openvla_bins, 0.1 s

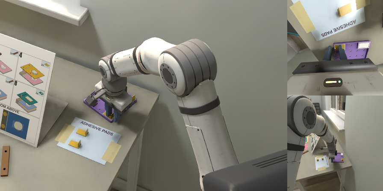R -97 62 1417, -7 63 77, -76 -53 36, 22. Camera 1933, 7 -64 -76

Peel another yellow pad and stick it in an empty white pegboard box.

128 128 128 128 128 128 51
